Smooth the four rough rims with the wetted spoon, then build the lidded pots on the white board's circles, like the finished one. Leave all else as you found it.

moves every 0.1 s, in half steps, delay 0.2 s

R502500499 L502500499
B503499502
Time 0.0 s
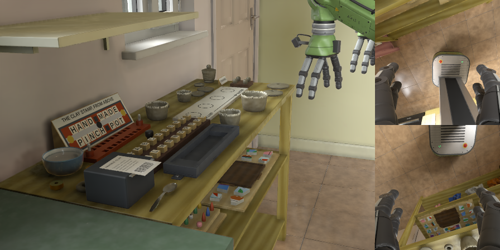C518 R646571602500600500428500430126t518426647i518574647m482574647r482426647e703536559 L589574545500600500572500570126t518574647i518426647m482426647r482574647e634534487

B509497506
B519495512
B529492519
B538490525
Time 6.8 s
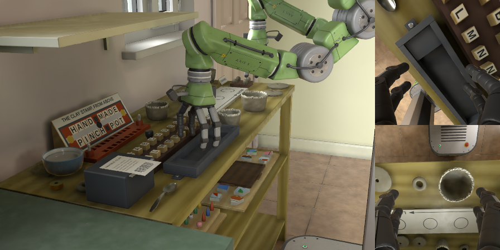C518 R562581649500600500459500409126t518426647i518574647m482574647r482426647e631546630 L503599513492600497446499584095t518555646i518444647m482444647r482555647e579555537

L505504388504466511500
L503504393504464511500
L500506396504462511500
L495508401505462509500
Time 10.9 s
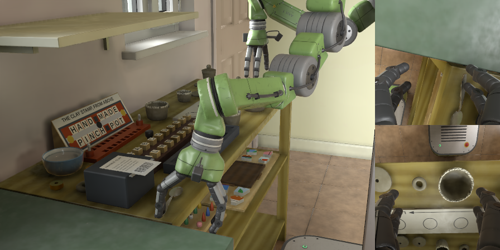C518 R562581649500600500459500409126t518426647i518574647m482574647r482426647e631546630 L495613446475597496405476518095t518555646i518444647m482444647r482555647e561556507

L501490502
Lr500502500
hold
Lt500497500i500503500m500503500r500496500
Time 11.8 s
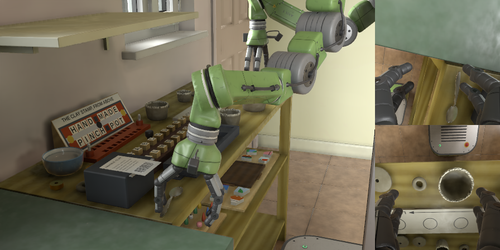C518 R562581649500600500459500409126t518426647i518574647m482574647r482426647e631546630 L493610446478597496404479518076t518545646i518454646m482454646r482546646e558553506

L482496501499500490500t500495494i500511488m500511488r500489489
L482498503499500490500t500493490i500510493m500510493r500490494
L482496503500500492500t500489489i500510498m500510498r500491498
L482498503501500491500t500491492i500511500m500511500r500493500
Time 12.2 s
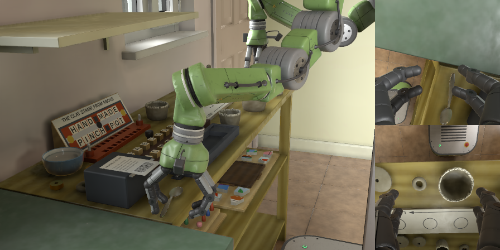C518 R562581649500600500459500409126t518426647i518574647m482574647r482426647e631546630 L490610446485599496403486518055t518540642i518469633m482469633r482531633e553551504

L482496503501500489500t500493496i500505500m500505500r500495500
L484496503501500489500t500494498i500505500m500505500r500495500
L482496503500500492500t500493500i500502500m500502500
L484498503500500492500t500494500
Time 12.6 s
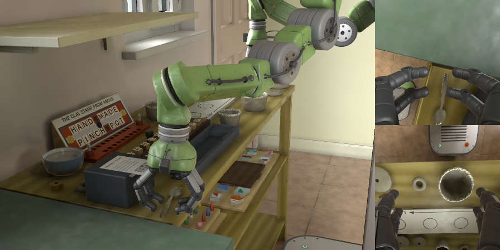C518 R562581649500600500459500409126t518426647i518574647m482574647r482426647e631546630 L486610447492600497402493518033t518528631i518480631m482480631r482522631e547546501

L486496502500500492500t500495500
Lt500500499i500501500m500501500
Lt500497498i500506497m500506497r500494497
L502498501t500498500i500501500m500501500r500499500
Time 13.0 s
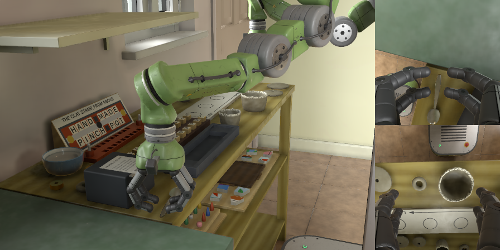C518 R562581649500600500459500409126t518426647i518574647m482574647r482426647e631546630 L482610447499600497402500518023t518520631i518482631m482482631r482519631e541541499

Lt500497499i500504498m500504498r500496498
Lt500499501i500497501m500497501r500503501
Lr500502501
hold
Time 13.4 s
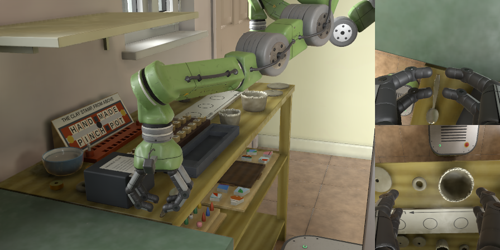C518 R562581649500600500459500409126t518426647i518574647m482574647r482426647e631546630 L482610447499600497402500518017t518518630i518485629m482485629r482515629e541541499

hold
hold
L504508501
L504520501
L504522499
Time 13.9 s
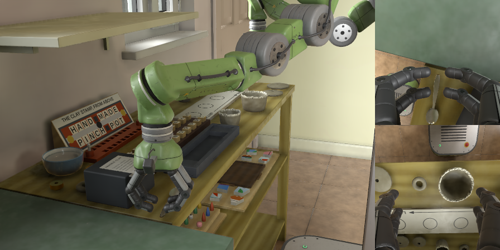C518 R562581649500600500459500409126t518426647i518574647m482574647r482426647e631546630 L482610447499600497402500518020t518518631i518482630m482482630r482517630e541541499

L502518499
L502514501
L502512501
hold
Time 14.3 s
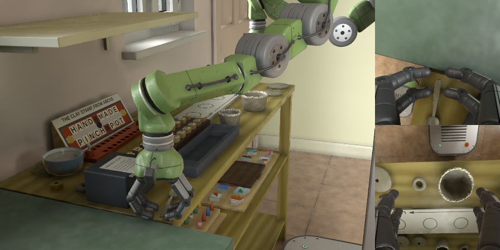C518 R562581649500600500459500409126t518426647i518574647m482574647r482426647e631546630 L482615447499600497402500518020t518518631i518482630m482482630r482517630e541542499

hold
hold
Lt500494500i500505500m500504500r500495500
hold
Lt500495500m500505500
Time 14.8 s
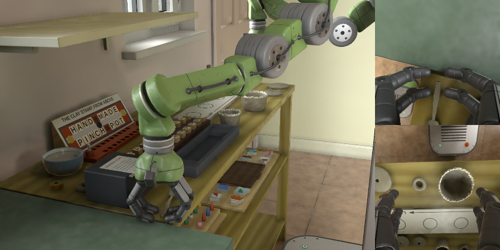C518 R562581649500600500459500409126t518426647i518574647m482574647r482426647e631546630 L482616447499600497402500518018t518517631i518483630m482483630r482517630e541542499

Lt500497500i500505500m500505500r500495500
Lt500497500i500505500m500504500r500495500
Lt500497500m500504500
Lt500497500i500505500m500500501r500501500
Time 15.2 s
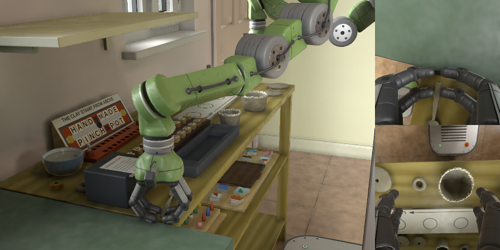C518 R562581649500600500459500409126t518426647i518574647m482574647r482426647e631546630 L482616447499600497402500518006t518511631i518489630m482488630r482511630e541542499

Lt500496500i500505500r500501500
L502500501t500496500i500505500
Lt500501500i500501500m500501500r500499500
L502498501t500500498i500502498m500504498r500496498
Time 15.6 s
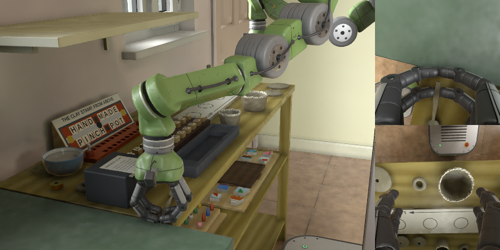C518 R562581649500600500459500409126t518426647i518574647m482574647r482426647e631546630 L482616447499600497402500518000t518507631i518494631m482488631r482511631e541542499

L502494501
L502488501t500497498i500504497m500506497r500495497
L502482501t500499499i500501499m500502499r500497499
L502476501i500501499m500502499
L502474501t500499500
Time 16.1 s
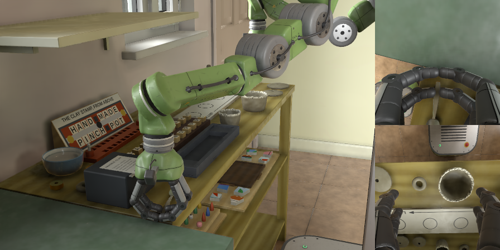C518 R562581649500600500459500409126t518426647i518574647m482574647r482426647e631546630 L482614447499600497402500518000t518508630i518495630m482490630r482510630e541542499

L502474501r500498499
L502474499
L502482499
hold
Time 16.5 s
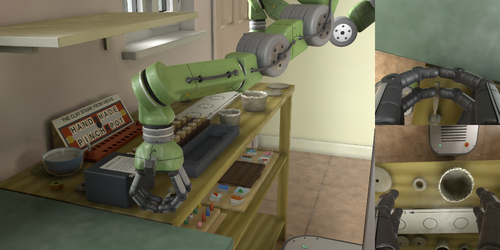C518 R562581649500600500459500409126t518426647i518574647m482574647r482426647e631546630 L482609447499600496402500518000t518508630i518494630m482490630r482510630e541541499

hold
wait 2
R495508512 L504474501
R485516527 L506452500499502502500
R473526550501500498500 L511436503497504509500
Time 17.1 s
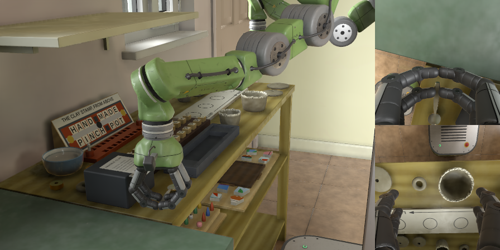C518 R562581649500600500459500409126t518426647i518574647m482574647r482426647e631546630 L482608447499600497402500518000t518507630i518494630m482490630r482510630e541541499

R465530565501500496500 L512436511496504516500
R468528573501500498500 L504436526494502521500
R476524572502500499500e457506524 L490440543493498525500
R494518569501500502500e477502520 L469450556492490530500
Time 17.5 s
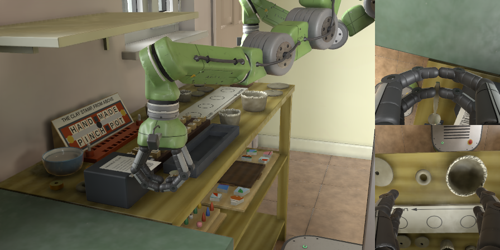C518 R556586659503600500459501409126t518426647i518574647m482574647r482426647e621549634 L483596448491599494402492520000t518507630i518494630m482490630r482510630e548543504

R510512566501500504500 L451462559493484531500
R518506553500500506500 L440478558493480531500
R518502538 L433484556495478533500
R513502521 L427494556498478534500
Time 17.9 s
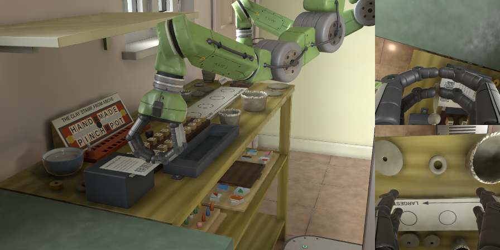C518 R555590673502600500459501409126t518426647i518574647m482574647r482426647e618549637 L475586459471595486405473513000t518507630i518494630m482490630r482510630e552550513

R507500508 L423498555498478534500
L415502557496480535500
L409506559493480533500
L405508560493486531500
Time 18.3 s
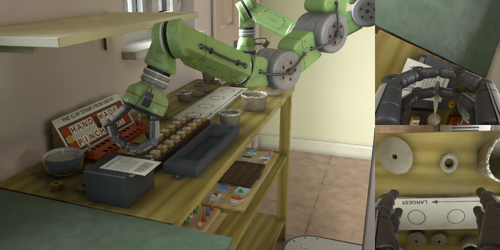C518 R556590677500600500459500409126t518426647i518574647m482574647r482426647e618550637 L459585470453585478412452500000t518507630i518494630m482490630r482510630e552556521

R502500501501500502500 L403508559489490526500
L403512559485496519500
L406512556483502513500
L425510544483504507500
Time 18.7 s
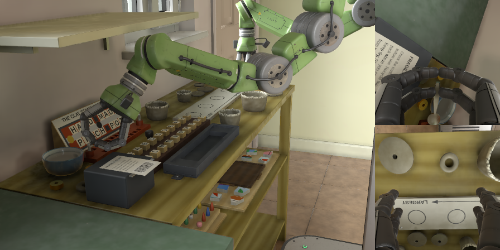C518 R556590677500600500459500409126t518426647i518574647m482574647r482426647e619550637 L438587482440573468424435495000t518507630i518494630m482490630r482510630e546557527

L447508531487504504500
L474504516492504502500
hold
hold
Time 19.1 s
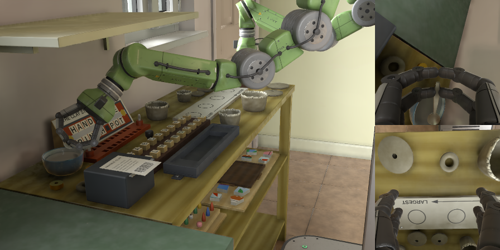C518 R556590677500600500459500409126t518426647i518574647m482574647r482426647e619550637 L424589489436567462427432503000t518507630i518494630m482490630r482510630e539555529

hold
hold
L502498501
hold
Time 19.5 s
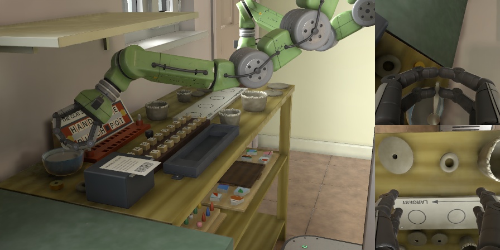C518 R557590677500600500459500409126t518426647i518574647m482574647r482426647e619550637 L423589490436566462427432504000t518507630i518494630m482490630r482510630e539555530

hold
L502510499
L499524498
L499536498
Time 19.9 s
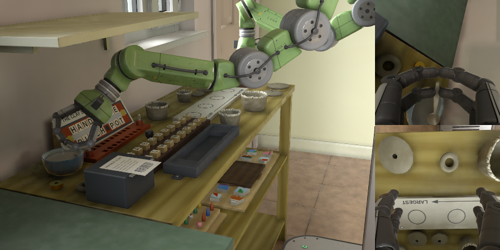C518 R556590677500600500459500409126t518426647i518574647m482574647r482426647e619550637 L423589490436566462427432505000t518507630i518494630m482490630r482510630e539555530

L500538500
L502530501
L504518501
L502506501
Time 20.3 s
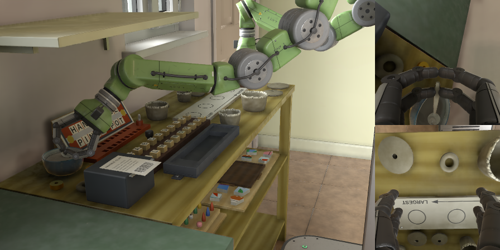C518 R556590677500600500459500409126t518426647i518574647m482574647r482426647e619550637 L422597490436567462427432504000t518507630i518494630m482490630r482510630e539556530

hold
hold
hold
hold
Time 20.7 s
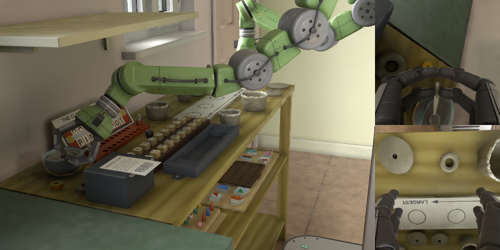C518 R556590677500600500459500409126t518426647i518574647m482574647r482426647e619550637 L422599490436566462427432504000t518507630i518494630m482490630r482510630e539556530

hold
hold
hold
hold
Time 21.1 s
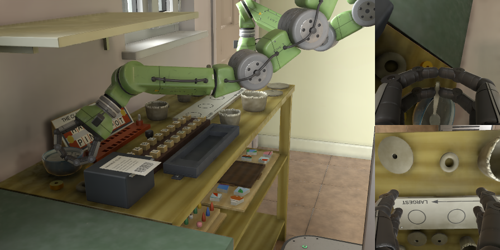C518 R556590677500600500459500409126t518426647i518574647m482574647r482426647e619550637 L422599490436566462427432505000t518507630i518494630m482490630r482510630e539556530

hold
hold
L502484501
L502468501
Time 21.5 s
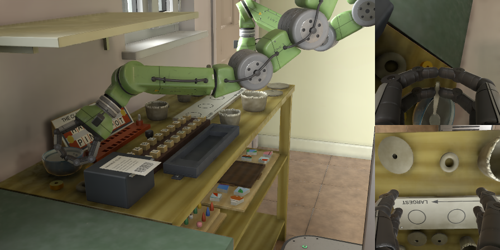C518 R556590677500600500459500409126t518426647i518574647m482574647r482426647e619550637 L422599490436566462427432505000t518507630i518494630m482490630r482510630e539556530

L502452499
L507450504
L525462526502498501500
L545476553507496502500
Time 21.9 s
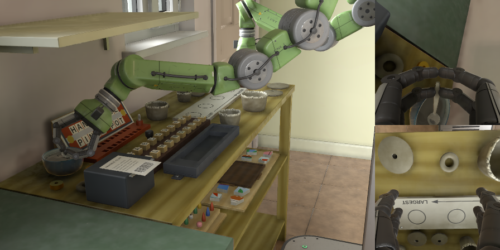C518 R556590677500600500459500409126t518426647i518574647m482574647r482426647e619550637 L422592490435566462427432505000t518507630i518494630m482490630r482510630e539555530

L564484573511496503500
L572484585511498503500
L577490589508500500500
L578496591506502498500
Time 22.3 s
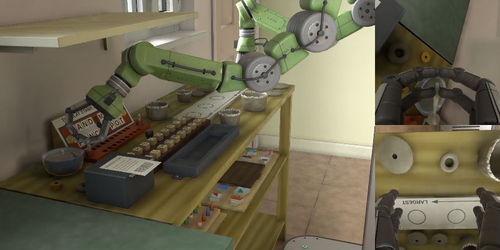C518 R556590677500600500459500409126t518426647i518574647m482574647r482426647e619550637 L430588499435567464428431500000t518507630i518494630m482490630r482510630e546559534

L576500592503504495500
L576502592502506493500
L576502590499510490500
L576504590498512488500
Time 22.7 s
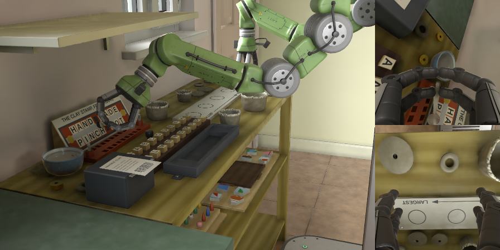C518 R557590677500600500459500409126t518426647i518574647m482574647r482426647e619550637 L446587518435569468427431498000t518507630i518494630m482490630r482510630e561565540

L576502592496512487500
L576500592495514485500
L576500590495516483500
L576500590497518482500
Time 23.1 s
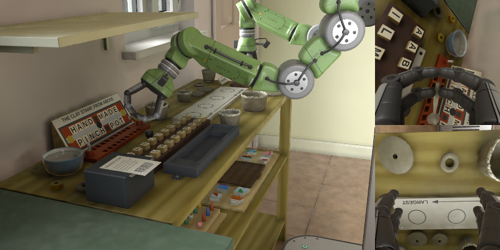C518 R557590677500600500459500409126t518426647i518574647m482574647r482426647e619550637 L463587539439574471422438506000t518507630i518494630m482490630r482510630e574566543

L577498589498518480500
L579498589497520478500
L579498587497522476500
L579498587499524475500
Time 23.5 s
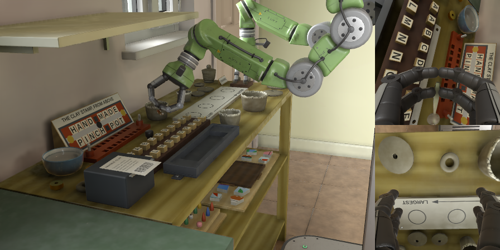C518 R557590677500600500459500409126t518426647i518574647m482574647r482426647e619550637 L479587558446580476416448518000t518507630i518494630m482490630r482510630e580565544

L580498584500524473500
L580500584500524473500
L582500584501526470500
L582502584503528470500
